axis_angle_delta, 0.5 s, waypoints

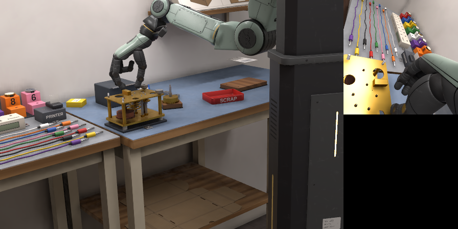R 415 429 116, 0 0 -100, 10 99 0, 29, tips 19 33 149, 31 82 150, 8 81 150, -13 49 79. Base. Camera -1269 537 510, 95 -14 -29, -15 -99 -4

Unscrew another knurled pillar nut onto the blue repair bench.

position: 0.0 -3.7 -0.1; rotation: 0.89 0.37 -0.27 0.5; gripper: 3.3; thumb: 0.2 -0.3 0.0; index: 0.0 0.0 -0.1; middle: 0.0 -0.1 0.0; ring: 0.0 0.0 -0.1
base: 0.0 0.0 0.0
